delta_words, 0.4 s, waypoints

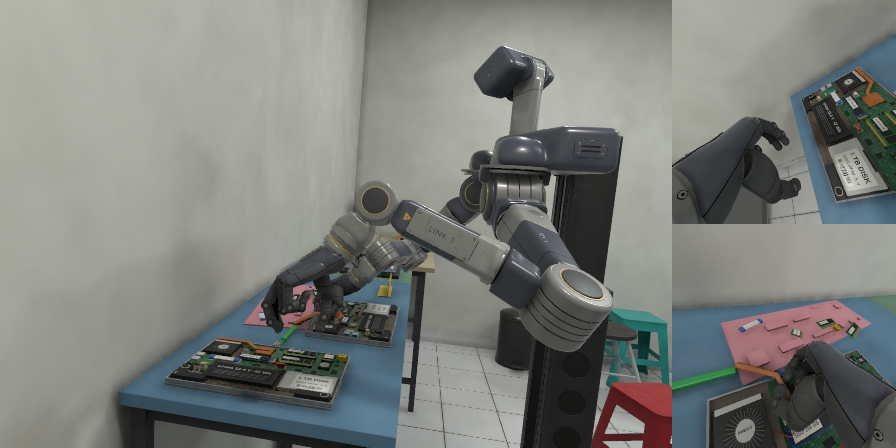R -14 385 1177, -32 91 -27, -61 3 79, 0, tips 21 34 106, 20 54 102, 7 44 65, -10 42 57, -22 41 52. L -44 250 727, 0 100 0, 100 0 2, 52, tips 15 -13 124, 24 -80 125, 7 -80 125, -10 -40 66, -22 -39 60. Base. Camera 404, 1 11 99, 100 -7 0

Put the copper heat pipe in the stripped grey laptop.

R left 21 down 18 away 7 ccw 21 tipleft 1 close 1t497504498i500496504m500500500r500499501l501499501 L left 1 down 1 near 1 tipaway 0 open 1t500501500r500500500l500499500 B500500501
